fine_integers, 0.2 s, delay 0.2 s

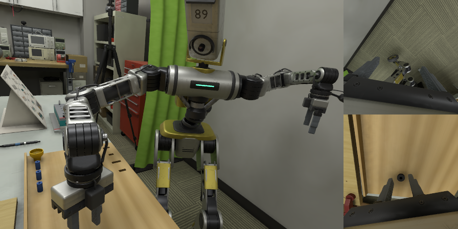R 536 -332 57, 0 0 -100, -77 64 0, 40. L 169 450 207, 0 0 -100, 87 -50 0, 110. Base. Camera 895 -213 441, -95 11 -30, 9 99 11
53558,-33157,5715,13354,-28426,-43,4028,16948,45038,20656,27196,15721,54,11000,0,0,0

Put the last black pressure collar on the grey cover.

54103,-32704,4620,13213,-28531,-1,4028,16970,45030,20662,27195,15720,52,11000,5,-2,-4
